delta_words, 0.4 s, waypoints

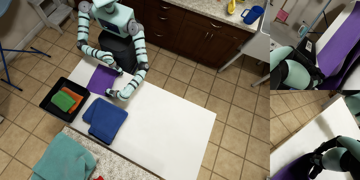R -128 1180 625, -11 99 -10, 90 5 -44, 0, tips 18 53 100, 18 61 105, 5 28 99. L -211 1172 439, -39 92 7, 85 39 -36, 0, tips 10 -36 103, 18 -36 103, 3 -39 106. Base. Camera 2014, 1 93 37, 100 -1 0

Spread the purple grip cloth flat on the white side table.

R right 12 down 13 near 6 tipaway 0t497506497i499491498m500503503 L right 12 down 13 near 7 tipnear 1 tipright 1t509466478i496521486m502513491 B500500500
